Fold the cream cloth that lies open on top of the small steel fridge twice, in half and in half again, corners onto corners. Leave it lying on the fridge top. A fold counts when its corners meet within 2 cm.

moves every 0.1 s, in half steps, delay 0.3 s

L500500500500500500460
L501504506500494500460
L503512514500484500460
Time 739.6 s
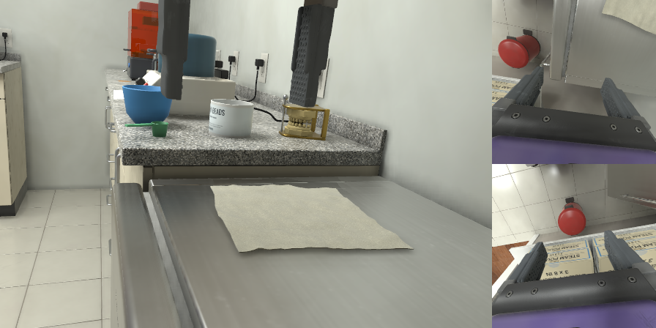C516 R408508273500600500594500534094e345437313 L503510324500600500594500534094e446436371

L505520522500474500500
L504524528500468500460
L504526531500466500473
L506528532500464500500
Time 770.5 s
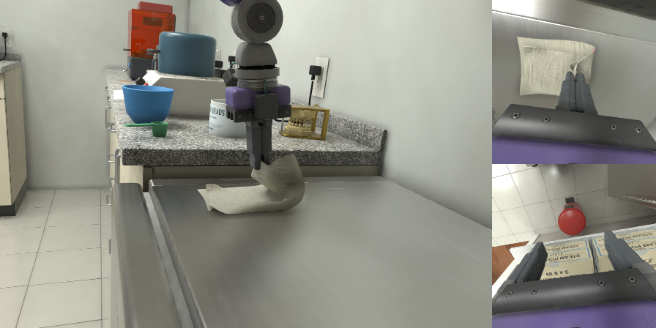C516 R408508273500600500594500534094e345437313 L510547408514599505594485532004e448437394

hold
hold
hold
L487504499
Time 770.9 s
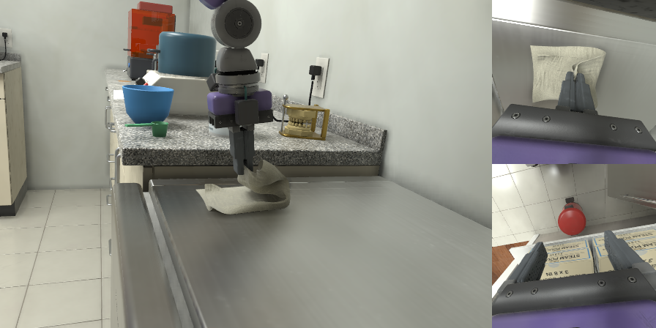C516 R408508273500600500594500534094e345437313 L506549408515599505594484531004e447437394

L474510496499500502500
L469516493500500504500
L471520494500500504500
L477520495
L483518497499500502500
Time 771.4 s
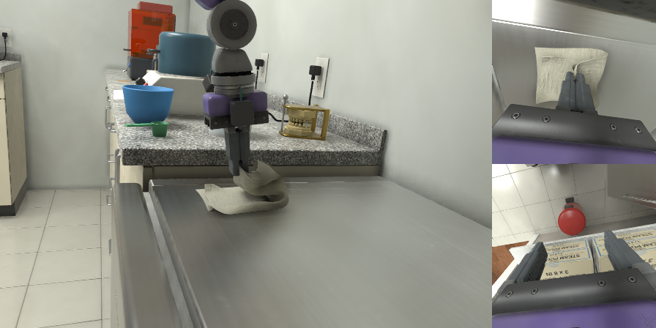C516 R408508273500600500594500534094e345437313 L504550408514599504594485531004e446436394

L489510498
hold
L500500500
hold
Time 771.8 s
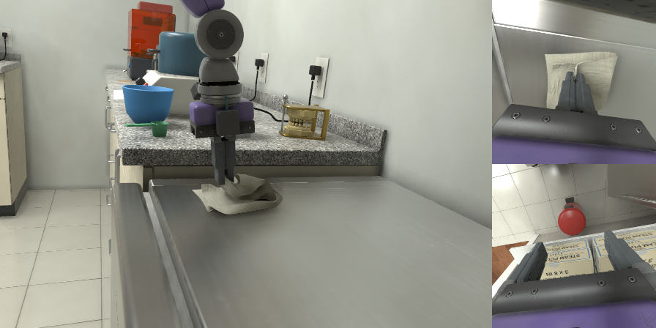C516 R408508273500600500594500534094e345437313 L498554406512599504594487531004e447437394

hold
L498500503500508500500
L495500508500516500500
L493500512500518500500
L494500510500516500500
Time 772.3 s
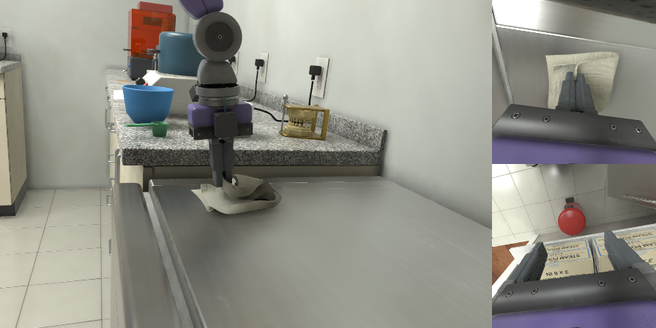C516 R408508273500600500594500534094e345437313 L498555406512599504595488530004e447437394

L499500506500510500500
hold
L500500500
hold
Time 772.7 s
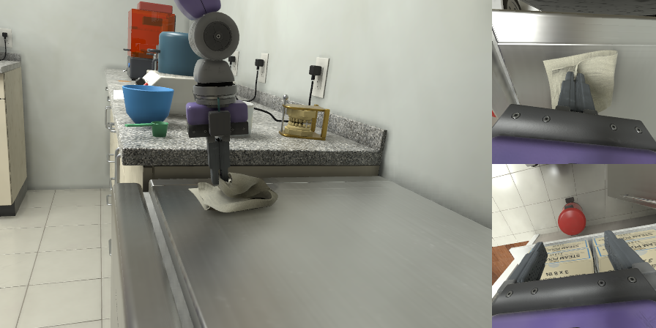C516 R408508273500600500594500534094e345437313 L497555409512599502598488518004e446436395

L500500500500500500529
hold
L500500500
hold
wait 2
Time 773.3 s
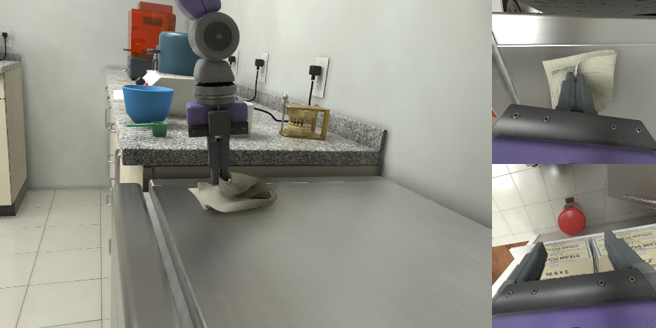C516 R408508273500600500594500534094e345437313 L497555409512599502598488518007e446436395

L498500499499498502500
L489496495500494504500
L478494491499488506500
L470496488497486508500
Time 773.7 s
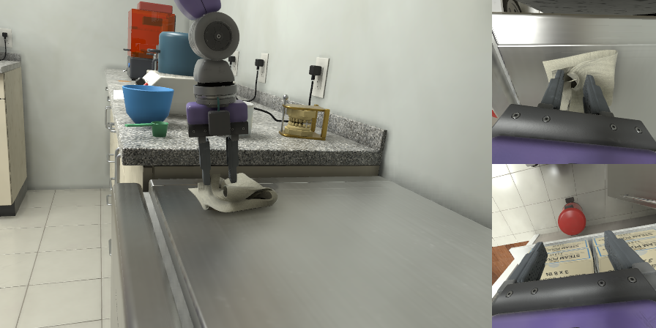C516 R408508273500600500594500534094e345437313 L497555409512599502598488518033e446436395

L467500489498484511500
L468508487498486511500
L471514486497488508500
L474516489499490506500
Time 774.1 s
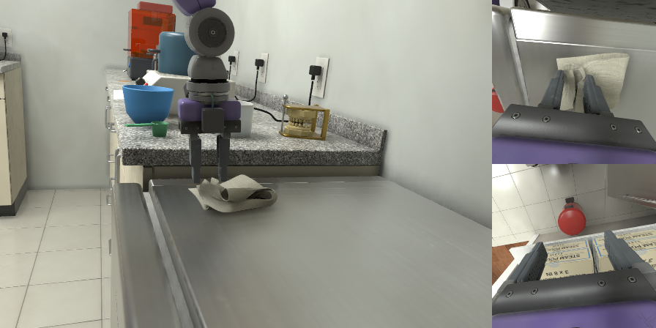C516 R408508273500600500594500534094e345437313 L491554407507600502596493527033e445435395

L481514493497492505500
L489510495498496503500
L497500498
L501474498500498500500
